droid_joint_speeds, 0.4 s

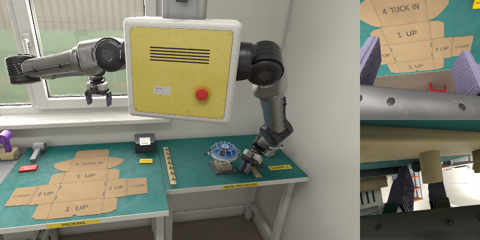R joints 28 23 -41 36 74 -96 33, 377 -283 784, -61 47 -64, -61 -79 0, 21. L joints -8 79 -6 117 74 -83 27, 360 480 1099, 0 0 -100, 0 -100 0, 94. Torso joints 543. Base. Camera -720 -105 1540, 90 14 -41, 17 -99 3

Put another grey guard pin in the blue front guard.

[0.00, 0.00, 0.00, 0.00, 0.00, 0.00, 0.00, 0.93, 0.00, 0.00, 0.00, 0.00, 0.00, 0.00, 0.00, 0.00, 0.000, 0.000, 0.000, 0.000]
